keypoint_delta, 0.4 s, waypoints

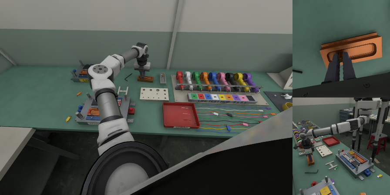R -28 557 646, 0 100 0, 99 0 -17, 8. Base. Head -22 52. Camera 593, 0 79 62, 100 0 0

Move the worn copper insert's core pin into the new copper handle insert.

R499502500483500503517500497 B500500500
